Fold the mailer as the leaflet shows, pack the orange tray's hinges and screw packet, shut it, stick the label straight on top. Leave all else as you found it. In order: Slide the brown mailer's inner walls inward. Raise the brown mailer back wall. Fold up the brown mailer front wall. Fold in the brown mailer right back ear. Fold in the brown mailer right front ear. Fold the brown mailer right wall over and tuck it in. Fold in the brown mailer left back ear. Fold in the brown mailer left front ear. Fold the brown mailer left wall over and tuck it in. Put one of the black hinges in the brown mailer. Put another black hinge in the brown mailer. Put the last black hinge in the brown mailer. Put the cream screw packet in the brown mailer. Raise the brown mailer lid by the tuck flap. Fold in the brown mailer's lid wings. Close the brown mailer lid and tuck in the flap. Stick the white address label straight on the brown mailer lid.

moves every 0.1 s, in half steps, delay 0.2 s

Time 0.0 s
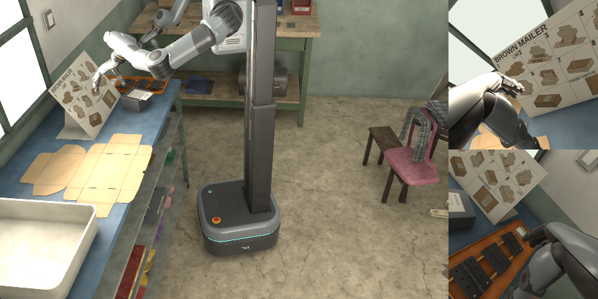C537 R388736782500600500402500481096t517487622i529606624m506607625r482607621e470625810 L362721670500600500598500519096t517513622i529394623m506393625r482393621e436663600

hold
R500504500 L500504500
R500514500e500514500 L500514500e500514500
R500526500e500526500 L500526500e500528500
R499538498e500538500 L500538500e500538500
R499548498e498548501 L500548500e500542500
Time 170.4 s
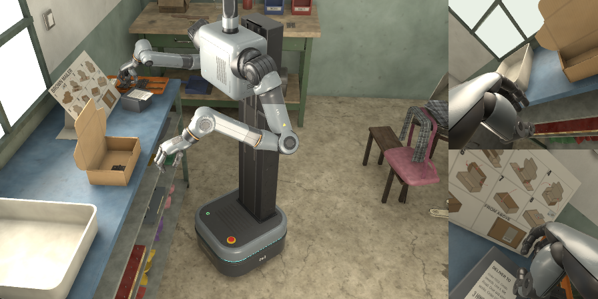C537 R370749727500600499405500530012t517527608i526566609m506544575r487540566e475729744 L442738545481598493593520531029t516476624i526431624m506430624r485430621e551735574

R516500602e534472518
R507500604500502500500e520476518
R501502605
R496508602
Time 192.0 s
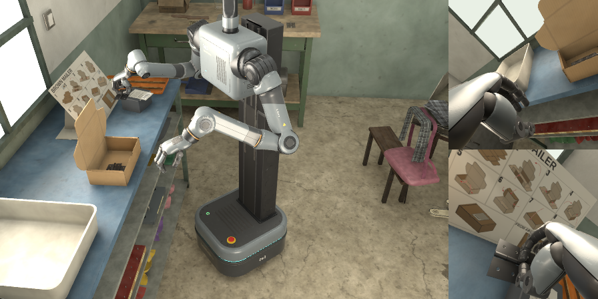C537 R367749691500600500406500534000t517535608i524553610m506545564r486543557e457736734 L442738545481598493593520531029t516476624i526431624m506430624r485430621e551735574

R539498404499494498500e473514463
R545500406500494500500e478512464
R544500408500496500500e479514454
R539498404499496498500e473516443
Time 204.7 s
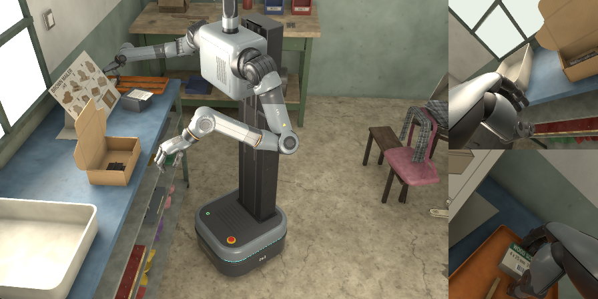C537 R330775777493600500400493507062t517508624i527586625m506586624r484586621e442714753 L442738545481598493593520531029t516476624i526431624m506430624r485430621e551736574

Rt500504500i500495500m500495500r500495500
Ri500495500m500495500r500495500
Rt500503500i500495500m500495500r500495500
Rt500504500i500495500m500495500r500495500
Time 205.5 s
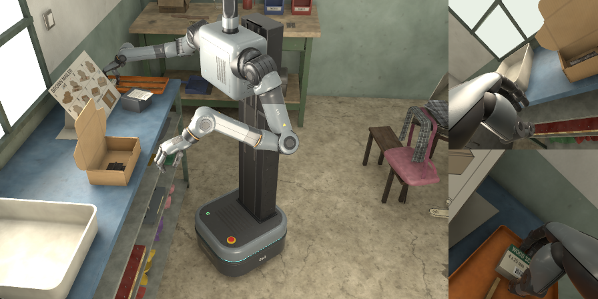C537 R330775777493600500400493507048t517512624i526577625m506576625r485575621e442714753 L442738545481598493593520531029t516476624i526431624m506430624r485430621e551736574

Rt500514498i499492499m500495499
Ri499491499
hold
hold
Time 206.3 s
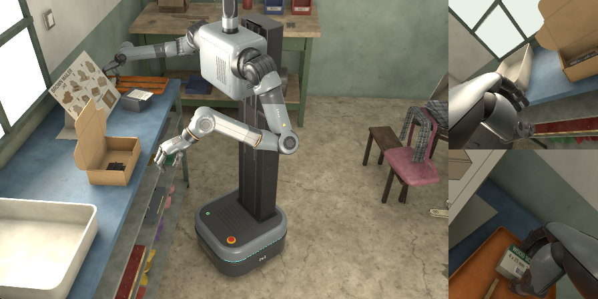C537 R329772777493600500400493507046t517514623i526576625m506576624r485576621e442713754 L442738545481598493593520531029t516476624i526431624m506430624r485430621e551736574

R500472500
hold
hold
hold
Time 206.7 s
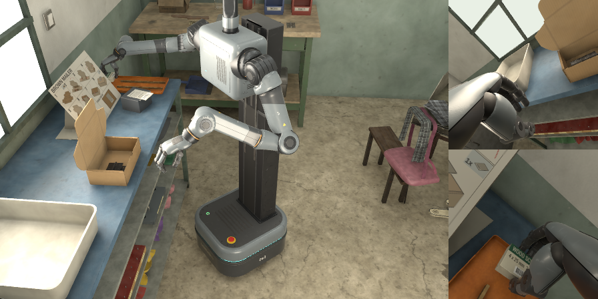C537 R330765777493600500400493507046t517514623i526576625m506576624r485576621e444710756 L442738545481598493593520531029t516476624i526431624m506430624r485430621e551735574

R506454498
R514410495
R533406492
R554428487
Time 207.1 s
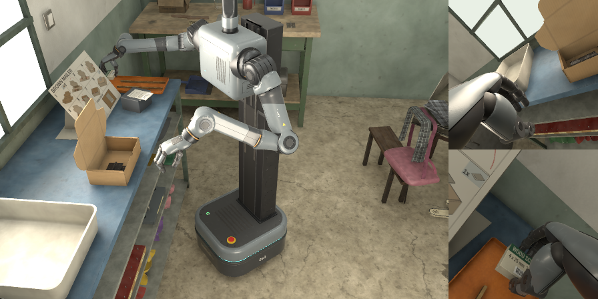C537 R331755777493600500400493507045t517514623i526576625m506576624r485576621e446707759 L441738545481598493593520531029t516476624i526431624m506430624r485430621e551735574

R578460483
R595486479
R594498468
R582498454
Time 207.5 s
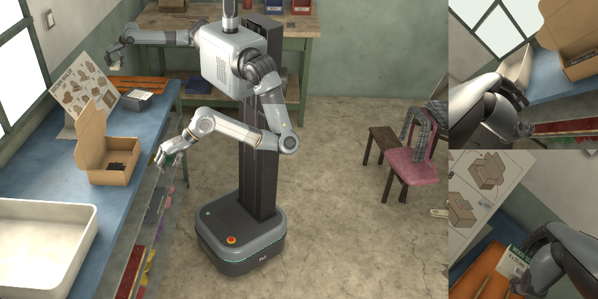C537 R344746774493600501400492507045t517514623i526576625m506576624r485576621e458705762 L442738545481598493593520531029t516476624i526431624m506430624r485430621e551735574

R564500435
R548502417t502514498i500493499r500497499
R531502404
R521500396e510514490
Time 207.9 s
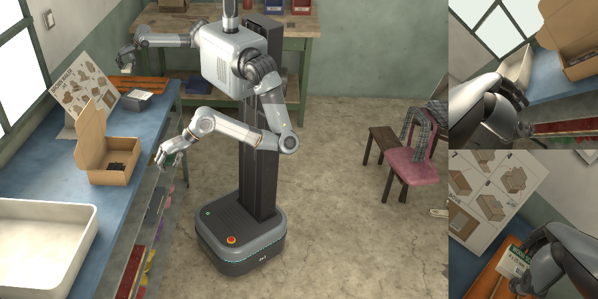C537 R360745762492600501401492507045t517514623i526576625m506576624r485576621e476708761 L442737545481598493593520531029t516476624i526431624m506430624r485430621e551735574

R514500392e496514491
R509500392
R502500392
R499500392
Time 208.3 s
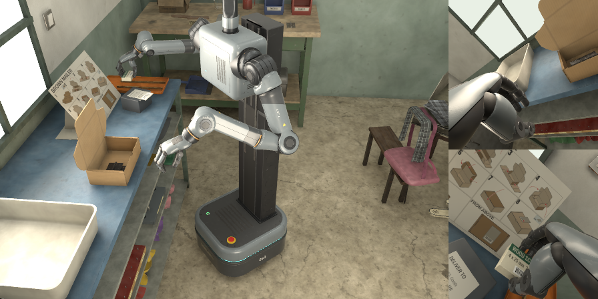C537 R365745739493600501400493507045t518514623i526576625m506576624r485575621e480712758 L442737545481598493593520531029t516476624i526431624m506430624r485430621e551735574

R496498391
R496498391499500498500
R497500393
R497500393e435520479
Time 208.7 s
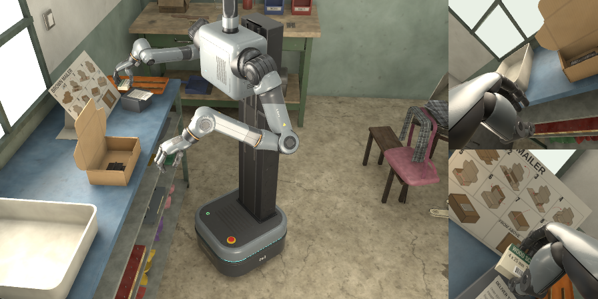C537 R364745712493600500400493507045t518514623i526576625m506576624r485575621e469719754 L442738545481598493593520531029t516476624i526431624m506430624r485430621e551735574

R501500395e434520477
R510500397e438522469
R522498401t500514498r500499500e448522465
R534498404e455522463
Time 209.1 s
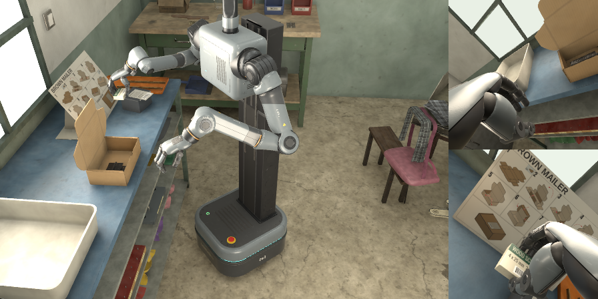C537 R364746692493600501400493507045t518514623i526576625m506576624r485575621e458723750 L442738545481598493593520531029t516476624i526431624m506430624r485430621e551735574

R548500407e464524461
R558498410e469524458
R556498411e468524449
R551500408e463528438
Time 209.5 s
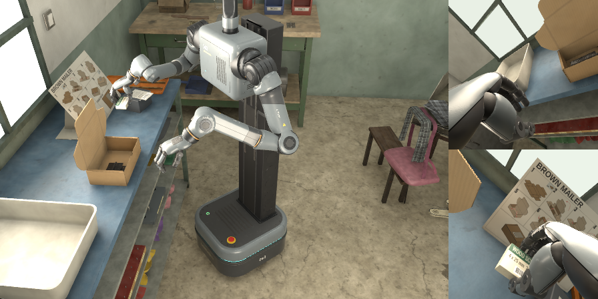C537 R373745670493600501400493507045t517514623i526576625m506576624r485576621e448728742 L442738545481598493593520531029t516476624i526431624m506430624r485430621e551736574

R538500402499500498500e456528424
R524500399e452524412
R510502397e455518405
R499504395e457512401
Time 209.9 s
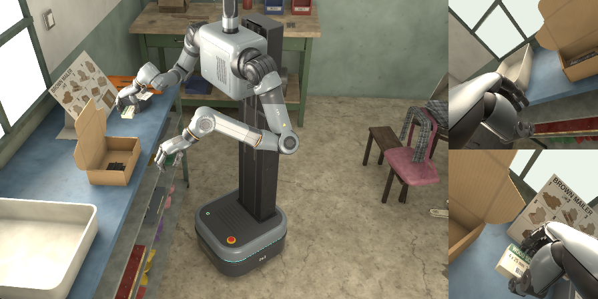C537 R383745647493600501401493507045t517514623i526576625m506576624r485576621e437735724 L442737545481598493593520531029t516476624i526431624m506430624r485430621e551735574

R490506393e460504402
R483508396
R480514403498500501500
R481524411
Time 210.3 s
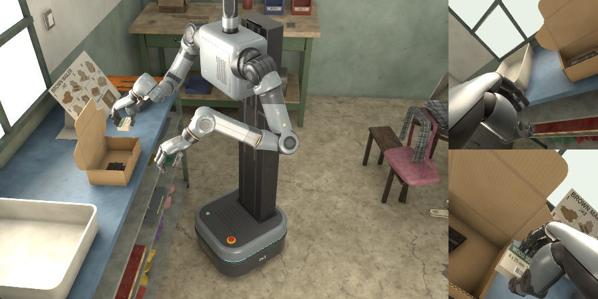C537 R382746626494600501400494507045t517514623i526576625m506576624r485576621e430737707 L442738545481598493593520531029t516476624i526431624m506430624r485430621e551735574

R486548437
R492574467
R495592489e512508511
R497596499e514508517
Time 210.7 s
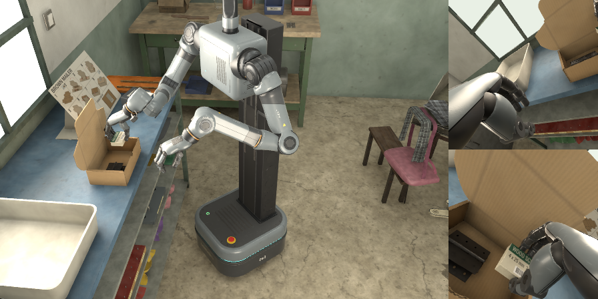C537 R378755609493600501401493508045t517514623i526576625m506576624r485576621e426735691 L442738544481598493593520531029t516476624i526431624m506430624r485430621e551735574

R498580504e515508514
R501556504e511506509
R499530503
R499510503
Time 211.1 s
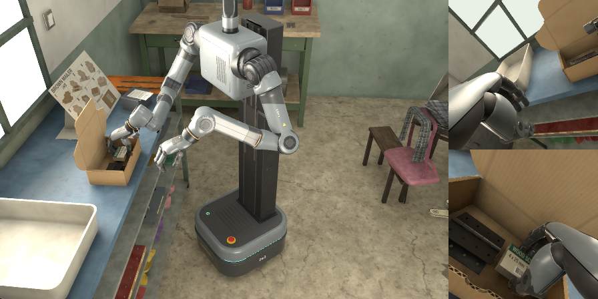C537 R378774608493600501401493508045t517514623i526576625m506576624r485576621e429737693 L442738545481598493593520531029t516476624i526431624m506430624r485430621e551735574

hold
hold
R500502500t500511499i500494499m500497499
Rt500504500i500498500m500499500r500499500
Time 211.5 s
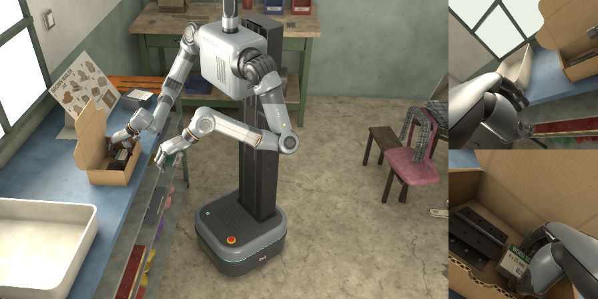C537 R378775609493600500401493508045t517514623i526576625m506576624r485576621e430737694 L442738545481598493593520531029t516476624i526431624m506430624r485430621e551735574

Rt500499500i500501500m500501500r500501500
Rt500499500i500501500m500501500r500502500
Rt500498500i500502500m500502500r500502500
Rt500498500i500502500m500503500r500503500
Rt500495500i501507500m500507500r499507500
R500496500t500494500i501509500m500508500r499509500
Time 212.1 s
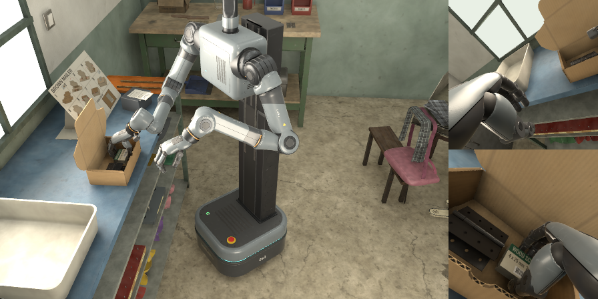C537 R378775608493600500401493508050t517512624i526578625m506578625r485578621e430737694 L442738545481598493593520531029t516476624i526431624m506430624r485430621e551735574

R500476500t500496500i501507500
R501450502
R502426503m500502500
R506414505m500501500
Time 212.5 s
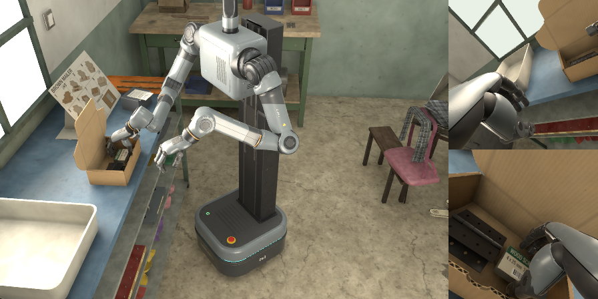C537 R378770608493600500401493507064t517506624i527587625m506586624r484587621e429737694 L442738545481598493593520531029t516476624i526431624m506430624r485430621e551735574

R521414517e488494501
R535424530e495498513
R535442537502492499500
R529460539503484501500
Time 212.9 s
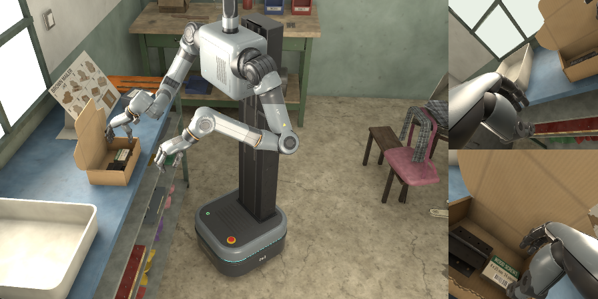C537 R381754611493600500401493507064t517506624i527587625m506587624r484587621e427736693 L442738545481598493593520531029t516476624i526431624m506430624r485430621e551735574

R517476536501474502500
R509486530500468500500
R505492528500466500500
R504492527500466500500
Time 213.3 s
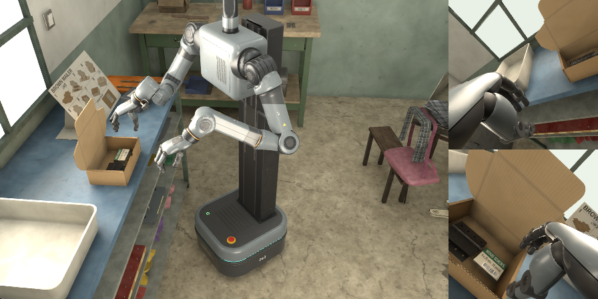C537 R386746619492600499401492492064t517506624i527587625m506587624r484587621e428736702 L442738545481598493593520531029t516476624i526431624m506430624r485430621e551735574

R505490528500466500500
R505490528499464503500e502480567
R505492528499464503500e503476568
R505492528498466501500e507474563
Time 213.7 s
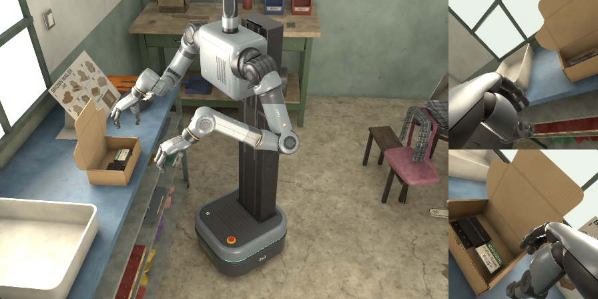C537 R387743626492600497408491463064t517506624i527587625m506587624r484587621e429733719 L442738545481598493593520531029t516476624i526431624m506430624r485430621e551735574

R505490528498466501500
R504490527500466500500
R504492527500466500500
R504492527498468501500
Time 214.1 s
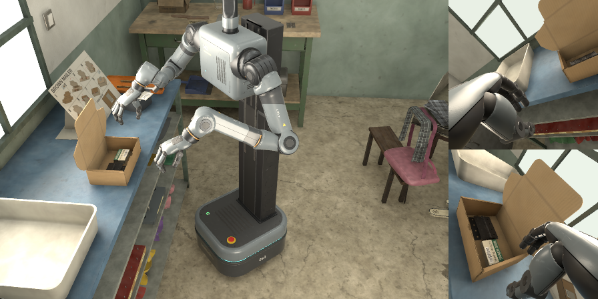C537 R388742631492600494419490442064t517506624i527587625m506587624r484587621e430728730 L442738545481598493593520531029t516476624i526431624m506430624r485430621e551736574

R502494518498480501500
R501498504500494500500
hold
hold
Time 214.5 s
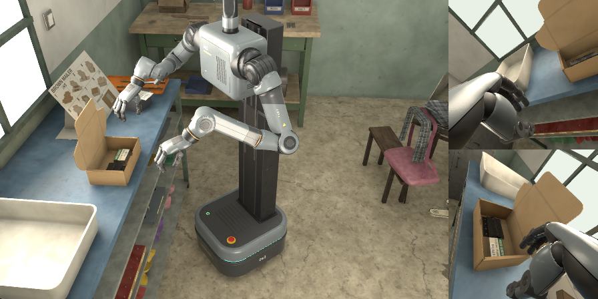C537 R389740635493599492432489428064t517506624i527587625m506587624r484587621e432722740 L442737545481598493593520531029t516476624i526431624m506430624r485430621e551736574

R500500500
hold
B500500502
B500500508
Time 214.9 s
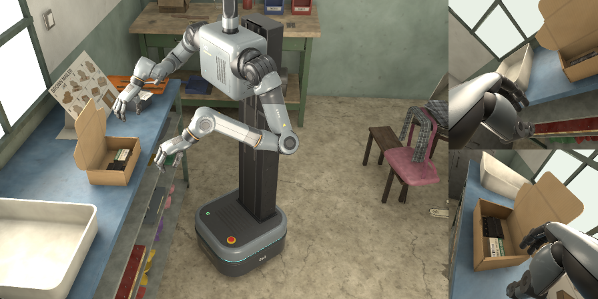C537 R389740635493599492431490428064t517506624i527587625m506587624r484587621e432722739 L442738545481598493593520531029t516476624i526431624m506430624r485430621e551736574

B500500518
B500500529
L503500498 B500500538
R503500498 B500500546
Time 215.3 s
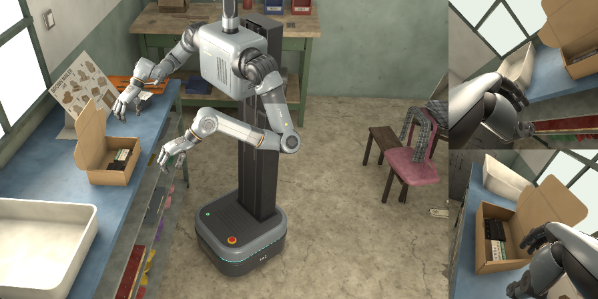C537 R390740629493599492435490425064t517506624i527587625m506587624r484587621e429722736 L447738542481598492591520536029t516476624i526431624m506430624r485430621e555736576

B500500553
B500500560
R499500498 B500500566
L502500499 B500500571
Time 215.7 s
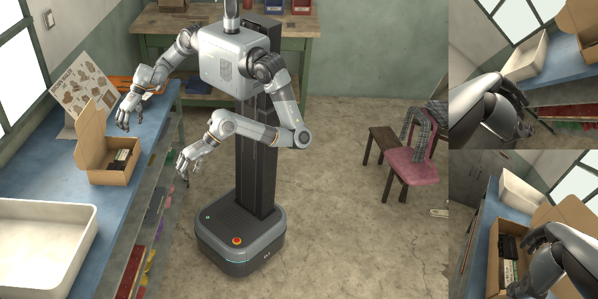C537 R396740613495599491445490417064t517506624i527587625m506587624r484587621e421723726 L464738534482598490586520548029t516476624i526431624m506430624r485430621e565735582

B500500575
R502498499 B500500578
B500500580
B500500581
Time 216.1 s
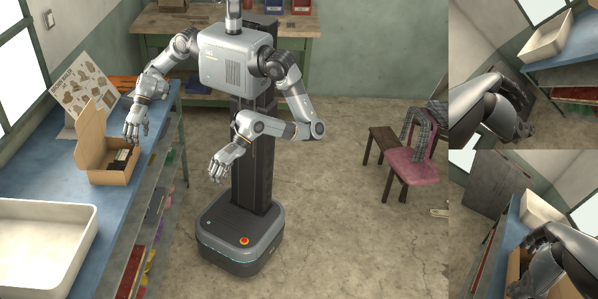C537 R409740589497599490465490407064t517506624i527587625m506587624r484587621e409723705 L493738527485598486573520565029t516476624i526431624m506430624r485430621e580735595

B500500580
B500500579
B500500576
B500500572
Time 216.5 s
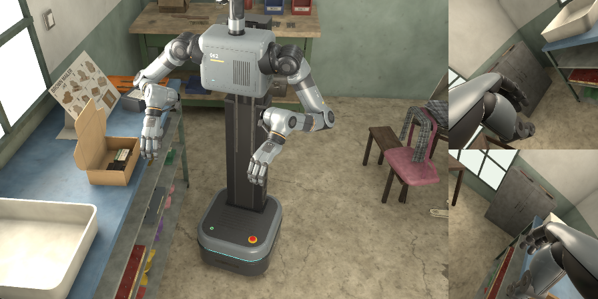C537 R432740564499599490491490401064t517506624i527587625m506587624r484587621e400723672 L530738527489598483553520583029t516476624i526431624m506430624r485430621e597735619

B500500566
B500500560
R498500501 B500500554
B500500546
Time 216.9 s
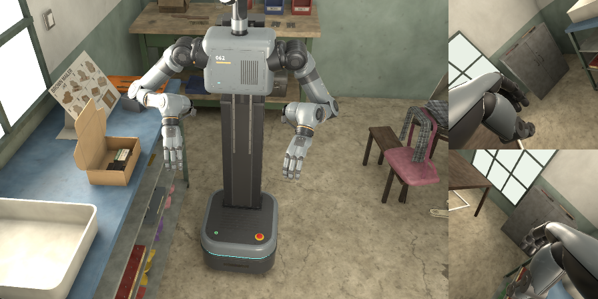C537 R452740551501599490510490401064t517506624i527587625m506587624r484587621e400723654 L555738533492598481536520591029t516476624i526431624m506430624r485430621e602735633

R498500501 B500500538
L497500499 B501500529
R498500501 B501500520
B500500510
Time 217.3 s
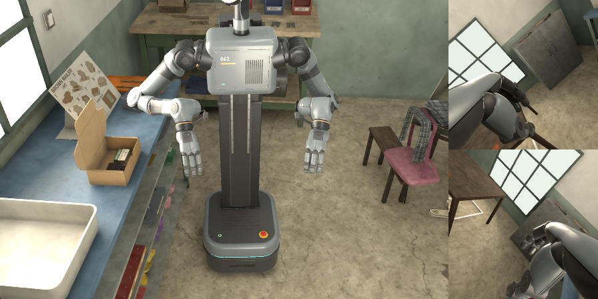C537 R467740544502599490523490403064t517506624i527587625m506587624r484587621e402723638 L571738540495598480524521595029t516476624i526431624m506430624r485430621e605735647

R498500501 L497498499 B502500502
L498498501 B510500499
B522500499
B533500499
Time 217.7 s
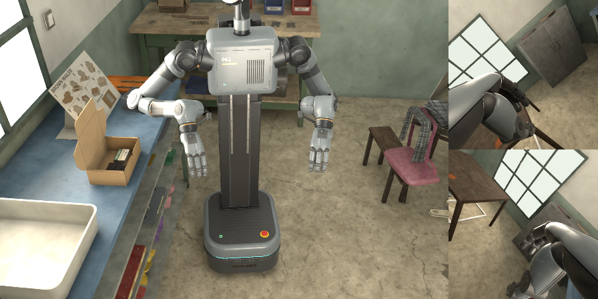C537 R470740543503599490526490404064t517506624i527587625m506587624r484587621e403723634 L574737541496598480521521596029t516476624i526431624m506430624r485430621e606736650

B543500500
R500504493 B551500500
B557500500
B561500500
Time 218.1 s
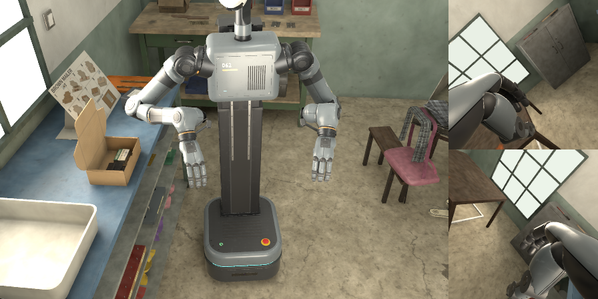C537 R470740527503599490525490404064t517506624i527587625m506587624r484587621e403723621 L575737524496598480521521595029t516476624i526431624m506430624r485430621e606736636

B564500500
B565500500
B564500499
B560500499
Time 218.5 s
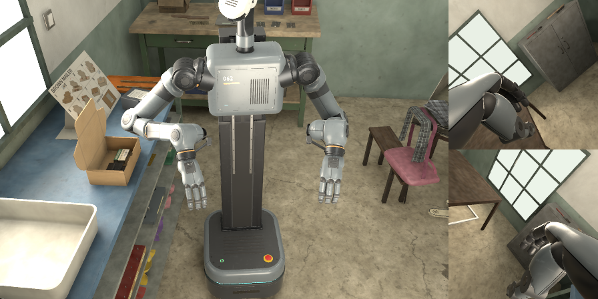C537 R471740499503599490525490404064t517506624i527587625m506587624r484587621e405723594 L576737497496598480521521595029t516476624i526431624m506430624r485430621e608736610

B554500499
B547500500
B538500500
B527500500
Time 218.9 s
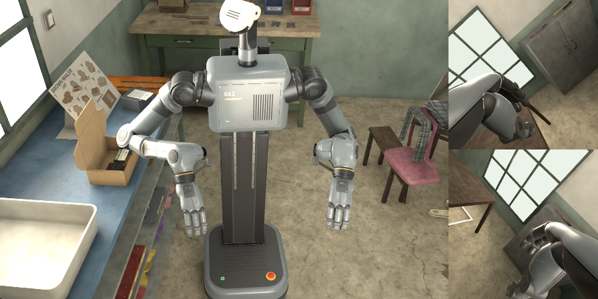C537 R472740473503600490525490404064t517506624i527587625m506587624r484587621e406723568 L577738471496598480522520596029t516476624i526431624m506430624r485430621e609736583

B516500500
hold
hold
hold
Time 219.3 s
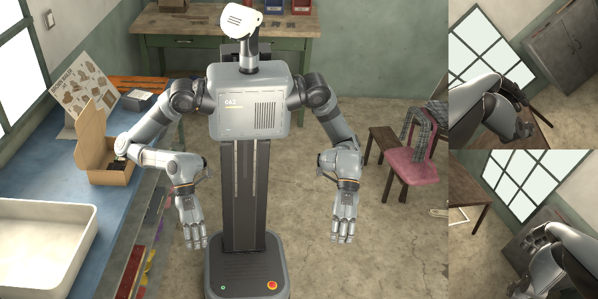C537 R473741462503600491525490404064t517506624i527587625m506587624r484587621e406723555 L578738460496598480522520596029t516476624i526431624m506430624r485430621e610736570

hold
hold
hold
hold
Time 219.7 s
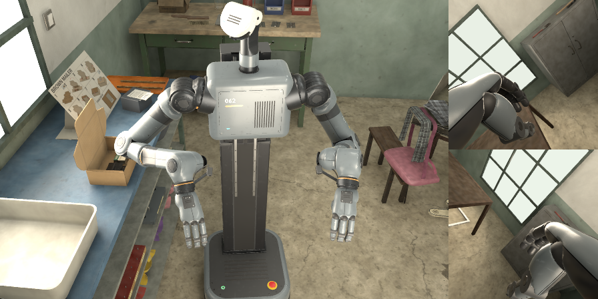C537 R473740464503599490525490404064t517506624i527587625m506587624r484587621e406723555 L578737461496598480522521595029t516476624i526431624m506430624r485430621e610735570

hold
hold
B500500496
B500500490
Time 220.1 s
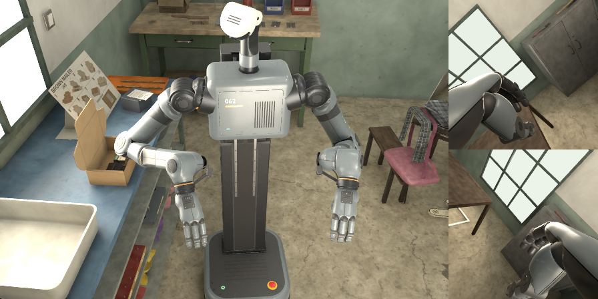C537 R473740464503599490525490404064t517506624i527587625m506587624r484587621e406723555 L578737461496598480522520595029t516476624i526431624m506430624r485430621e610736570

B500500482
B500500476
R498500501 B500500470
R498500501 L497500499 B500500464
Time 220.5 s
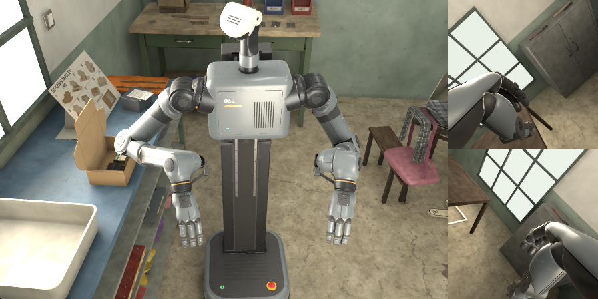C537 R469740465502599490522490403064t517506624i527587625m506587624r484587621e406723558 L573738459495598480525520595029t516476624i526431624m506430624r485430621e609736568

B500500458
B500500453
R498500501 B500500449
B500500444
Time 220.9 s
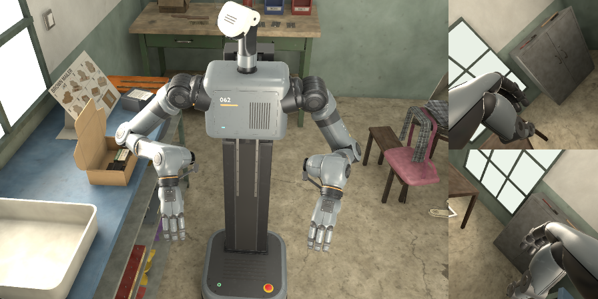C537 R456740471501599490510490401064t517506624i527587625m506587624r484587621e404722570 L559738453493598481536520591029t516476624i526431624m506430624r485430621e607736557

B500500439
B500500434
B500500431
R498500501 L498500501 B500500427
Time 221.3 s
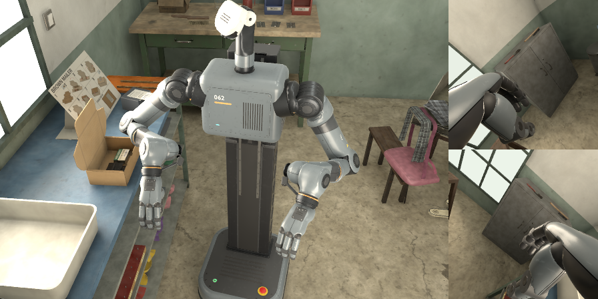C537 R437740484499599490493490401064t517506624i527587625m506587624r484587621e404722589 L535738447489598483551520583029t516476624i526431624m506430624r485430621e602736542

B500500424
B500500421
B500500419
B500500417
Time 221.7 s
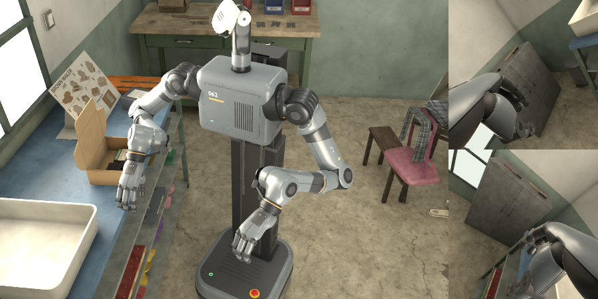C537 R415740507497599490468490406064t517506624i527587625m506587624r484587621e410722620 L501738447485598486571520568029t516476624i526431624m506430624r485430621e588736519

B500500416
L500498500 B500500416
B500500416
L500500500 B500500416
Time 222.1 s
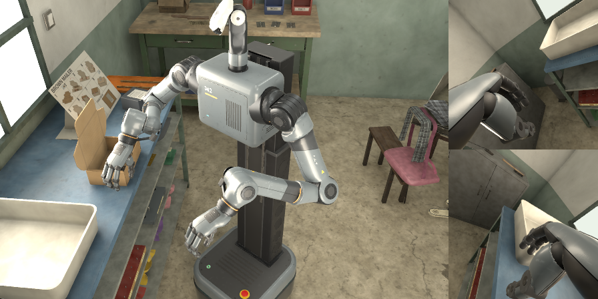C537 R401740531495599491448490415064t517506624i527587625m506587624r484587621e420722639 L471738453483598490584520550029t516476624i526431624m506430624r485430621e575736507

B500500416
B500500417
B500500419
B500500422
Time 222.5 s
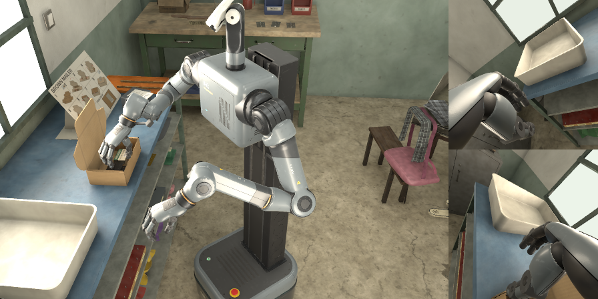C537 R392740561493599493428490431064t517506624i527587625m506587624r484587621e438722661 L440738468480598494594520527029t516476624i526431624m506430624r485430621e554736494

B500500425
B500500428
B500500431
B500500435
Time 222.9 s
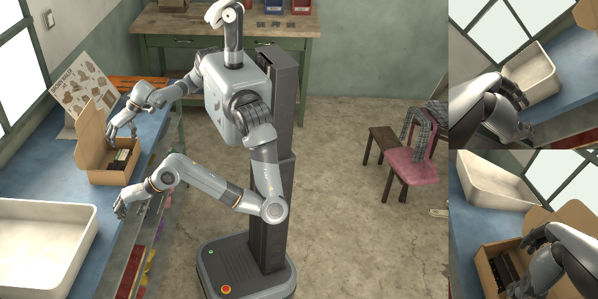C537 R391740591491599495414490450064t517506624i527587625m506587624r484587621e459722677 L416738489480598499598520504029t516476624i526431624m506430624r485430621e532736487

B500500440
B500500445
L502500499 B500500450
B500500455
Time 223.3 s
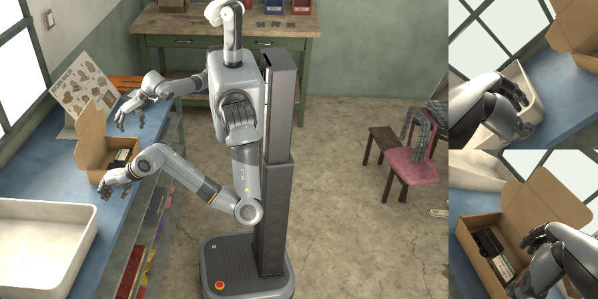C537 R396740617490599497405490470064t517506624i527587625m506587624r484587621e484722688 L399738512480598503596520483029t516476624i526431624m506430624r485430621e509736486

R501500497 B500500461
B500500467
L501500497 B500500473
B500500479
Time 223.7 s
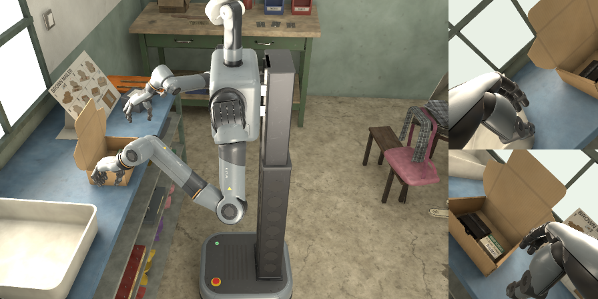C537 R401740631490599498402490482064t517506624i527587625m506587624r484587621e497722691 L391738527480598506594520472029t516476624i526431624m506430624r485430621e497736487

B500500485
R499500498 B500500491
hold
hold
